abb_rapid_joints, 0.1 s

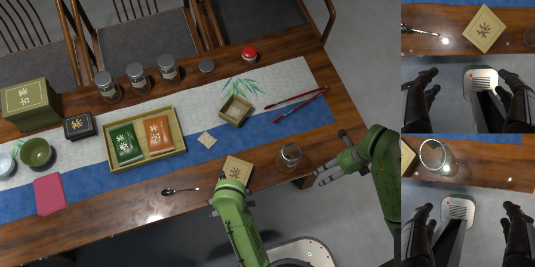R joints -4 -56 85 92 117 157 -159, 352 -156 172, 7 9 -99, 14 -99 -8, 126, tips 18 -74 147, 18 74 147, -18 74 147, -18 -74 147. L joints 5 -52 73 98 127 146 -154, 354 202 137, 12 -8 -99, -4 -100 7, 112, tips 18 64 147, 18 -64 147, -18 -64 147, -18 64 147. Torso joints 686. Camera 139 299 1275, 39 -6 -92, -29 -96 -6
T_ROB_R: MoveAbsJ [-4.2,-56.0,85.0,91.6,117.5,157.1,-159.3], vmax, fine, tool0;
T_ROB_R: g_MoveTo 126.1;
T_ROB_R: Set_thumb [18.4,-73.8,146.7];
T_ROB_R: Set_index [18.4,73.6,146.7];
T_ROB_R: Set_middle [-18.4,73.6,146.7];
T_ROB_R: Set_ring [-18.4,-73.6,146.7];
T_ROB_L: MoveAbsJ [5.4,-52.5,72.9,97.6,126.9,145.8,-153.9], vmax, fine, tool0;
T_ROB_L: g_MoveTo 111.9;
T_ROB_L: Set_thumb [18.4,64.2,146.8];
T_ROB_L: Set_index [18.4,-63.8,146.9];
T_ROB_L: Set_middle [-18.4,-63.8,146.9];
T_ROB_L: Set_ring [-18.4,63.8,146.9];
Set_torso [686.1];

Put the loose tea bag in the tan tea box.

T_ROB_R: MoveAbsJ [-4.2,-55.9,84.9,91.6,117.5,157.1,-159.3], vmax, fine, tool0;
T_ROB_L: MoveAbsJ [3.9,-42.3,64.0,98.4,131.4,138.0,-142.8], vmax, fine, tool0;
T_ROB_L: g_MoveTo 97.0;
T_ROB_L: Set_thumb [18.4,57.4,146.8];
T_ROB_L: Set_index [18.4,-53.0,146.9];
T_ROB_L: Set_middle [-18.4,-53.0,146.9];
T_ROB_L: Set_ring [-18.4,53.0,146.9];
